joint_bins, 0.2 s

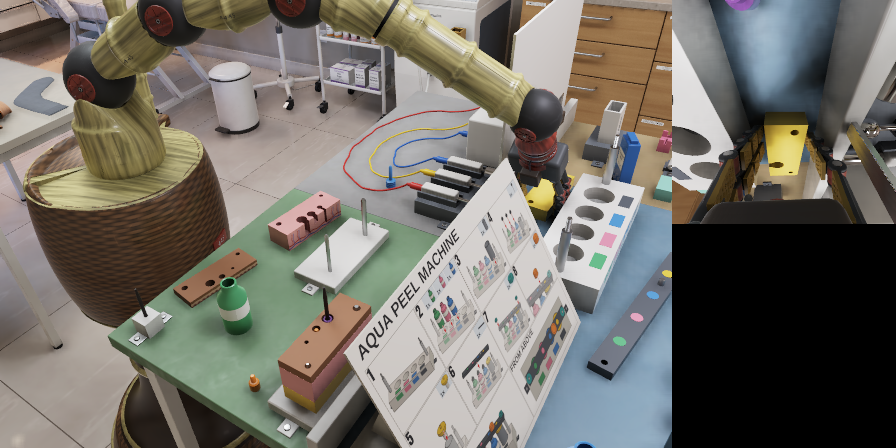R joints 0 57 14 51 37 52 88, 868 125 914, 17 47 -87, -94 35 1, 61. Torso joints 264. Base. Camera 743 -865 1569, -24 77 -60, 97 24 -7

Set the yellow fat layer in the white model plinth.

128 128 128 128 128 128 128 87 128 128 128 128
